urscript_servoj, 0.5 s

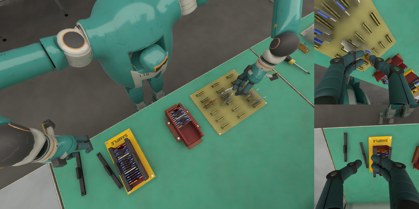R joints 80 104 -53 117 112 -98 -54, 341 -389 236, 0 0 -100, 0 100 0, 21, tips 0 -20 145, 12 18 147, -12 18 147. L joints 111 86 -108 110 -64 58 -14, 441 279 126, 8 -27 -96, 65 -72 26, 11, tips 0 15 145, 12 -14 147, -12 -14 147. Torso joints 481. Base. Camera 501 -175 713, -32 17 -93, 53 85 -3
servoj([1.3904, 1.8138, -0.9200, 2.0347, 1.9566, -1.7023, -0.9357]) # right
rq_move(212) # right
set_thumb([0.000, -0.020, 0.145]) # right
set_index([0.012, 0.018, 0.147]) # right
set_middle([-0.012, 0.018, 0.147]) # right
servoj([1.9330, 1.5057, -1.8869, 1.9128, -1.1169, 1.0126, -0.2495]) # left
rq_move(232) # left
set_thumb([0.000, 0.015, 0.145]) # left
set_index([0.012, -0.014, 0.147]) # left
set_middle([-0.012, -0.014, 0.147]) # left
set_torso([0.481])
set_base([0.000, 0.000, 0.0000])

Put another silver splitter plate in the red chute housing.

servoj([1.3910, 1.8135, -0.9198, 2.0345, 1.9560, -1.7035, -0.9355]) # right
rq_move(211) # right
set_index([0.012, 0.019, 0.146]) # right
set_middle([-0.012, 0.019, 0.146]) # right
servoj([1.6706, 1.6278, -1.8817, 1.4919, -0.5103, 1.1291, -0.1104]) # left
set_thumb([0.000, 0.014, 0.145]) # left
set_index([0.012, -0.013, 0.147]) # left
